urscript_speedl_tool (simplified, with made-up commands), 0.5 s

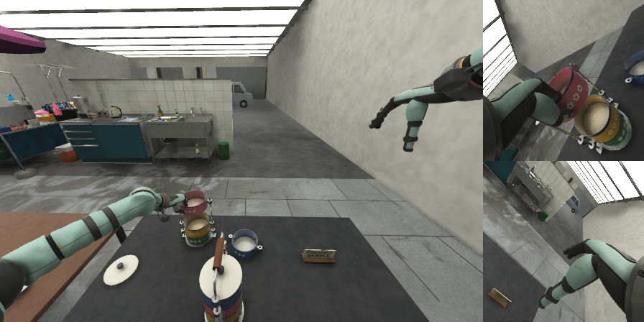R 318 97 336, 0 98 21, 2 -21 98, 81, tips 13 -10 103, 18 89 104, 3 90 105. L -243 480 526, 11 97 23, -45 26 -85, 0, tips 13 -31 103, 20 -39 105, 5 -40 104. Base. Camera 696, 0 43 90, 100 0 0

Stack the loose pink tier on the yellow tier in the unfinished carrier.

right: speedl(in_tool([0.000, 0.000, 0.000, 0.00, 0.00, 0.00]), a=5)
right: rq_move(0)
right: set_thumb([0.000, 0.000, 0.000])
right: set_index([0.000, 0.000, 0.000])
right: set_middle([0.000, 0.000, 0.000])
left: speedl(in_tool([0.000, 0.018, 0.071, 0.00, 0.00, 0.00]), a=5)
left: rq_move(255)
left: set_thumb([0.000, 0.000, 0.000])
left: set_index([0.000, 0.000, 0.000])
left: set_middle([0.000, 0.000, 0.000])
set_base([0.000, 0.000, 0.000])
